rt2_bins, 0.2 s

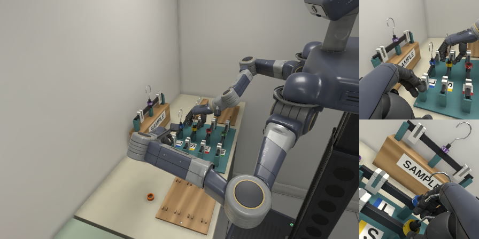R 500 31 110, 26 6 -96, 94 20 27, 28, tips 15 25 124, 21 68 125, 4 68 126, -13 69 122, -27 70 109. L 450 307 193, -18 -52 -83, -74 63 -23, 38, tips 15 -20 124, 24 -73 125, 6 -73 126, -10 -40 66, -22 -39 59. Base. Camera 66 819 698, 47 -71 -52, -84 -53 -3

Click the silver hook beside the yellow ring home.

0 129 128 147 128 129 126 181 128 128 128 128 128 128 128 128 128 128 128 128 128 128 128 129 128 128 128 128 128 154 128 128 128 128 128 128 128 128 128 128 128 128 128 128 128 128 128 128
